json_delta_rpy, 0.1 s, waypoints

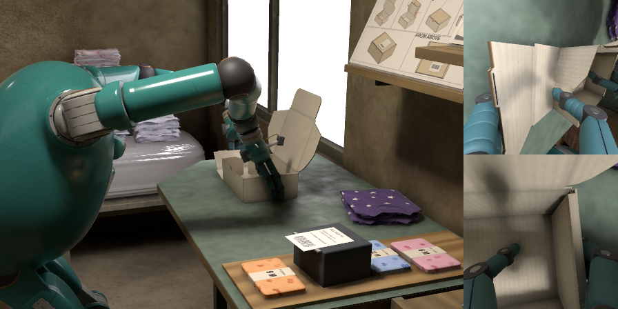R 575 -95 24, 35 -12 -93, -8 -99 10, 67, tips 0 -42 145, 12 42 147, -12 42 147. L 573 150 34, -2 -64 -77, -3 -77 64, 35, tips 0 26 146, 12 -26 147, -12 -26 146. Base. Camera -38 -1553 571, 31 91 -27, 95 -32 0

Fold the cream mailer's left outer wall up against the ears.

{"right": {"position": {"x": -1.9, "y": -1.0, "z": -11.8}, "rotation": {"roll": -1.5, "pitch": 0.9, "yaw": 0.2}, "grip": 0.54, "thumb": {"thumb_x": 0.0, "thumb_y": -4.0, "thumb_z": 1.0}, "index": {"index_x": 0.0, "index_y": -2.3, "index_z": 0.0}, "middle": {"middle_x": 0.0, "middle_y": -3.2, "middle_z": 0.0}}, "left": {"position": {"x": 0.2, "y": -19.4, "z": 14.0}, "rotation": {"roll": -0.2, "pitch": 0.0, "yaw": 0.4}, "grip": 0.27, "thumb": {"thumb_x": 0.0, "thumb_y": -0.1, "thumb_z": -0.1}, "index": {"index_x": 0.0, "index_y": 1.8, "index_z": 0.1}, "middle": {"middle_x": 0.0, "middle_y": 1.8, "middle_z": 0.1}}, "base": {"forward": 0.3, "left": -0.7, "turn_left": 0.0}}
